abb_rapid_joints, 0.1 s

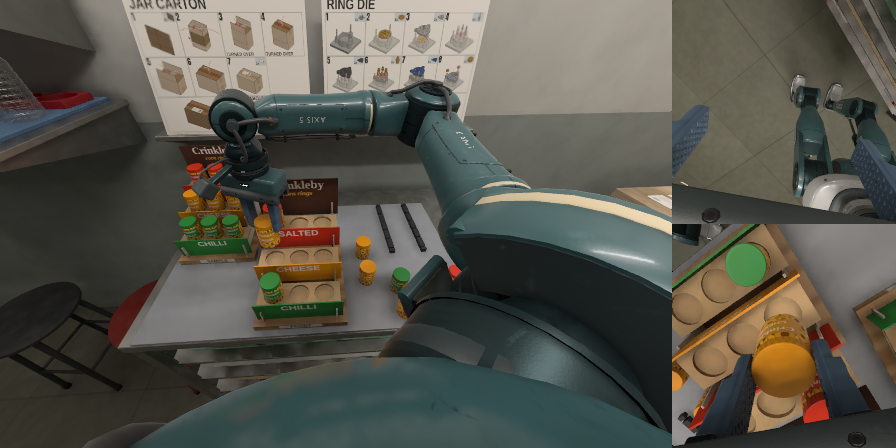R joints 99 46 -92 107 -82 93 -59, 441 -188 240, 0 0 -100, 87 49 0, 43. L joints 3 125 26 123 -46 92 -139, 296 294 394, 0 0 -100, 0 -100 0, 110. Torso joints 469. Base. Head -43 42. Camera 90 -57 553, 54 -51 -68, -69 -73 0
T_ROB_R: MoveAbsJ [99.5,46.2,-92.0,106.6,-82.4,92.6,-59.1], vmax, fine, tool0;
T_ROB_R: g_MoveTo 42.8;
T_ROB_L: MoveAbsJ [2.8,125.0,25.7,122.6,-45.7,91.5,-139.4], vmax, fine, tool0;
T_ROB_L: g_MoveTo 110.0;
Set_torso [468.9];
Set_base [0.0,0.0,0.0];
Set_head [-43.4,42.5];

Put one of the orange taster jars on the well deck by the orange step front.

T_ROB_R: MoveAbsJ [96.2,46.5,-93.4,107.3,-85.8,89.5,-59.9], vmax, fine, tool0;
T_ROB_R: g_MoveTo 38.9;
T_ROB_L: MoveAbsJ [2.8,125.1,25.7,122.6,-45.7,91.5,-139.4], vmax, fine, tool0;
Set_base [0.1,0.0,0.0];
